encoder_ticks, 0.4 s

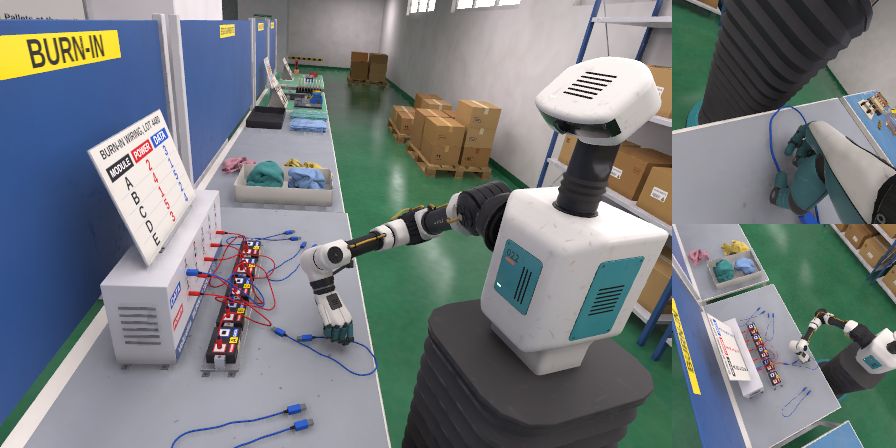R joints -14 57 114 91 -87 -91, 265 -331 855, 4 1 -100, -32 95 0, 15, tips 17 26 106, 17 68 108, 6 44 74, -10 40 66, -22 39 59. Torso joints 401. Base. Camera 582 451 1619, -31 -84 -44, -95 31 8
1889,2693,3347,3080,1059,1017,15,17,26,106,17,68,108,6,44,74,-10,40,66,-22,39,59,401,0,0,2048

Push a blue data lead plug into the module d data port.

1854,2858,3409,3209,1165,1052,15,17,27,106,17,68,108,6,44,74,-10,40,66,-21,39,59,402,0,0,2048
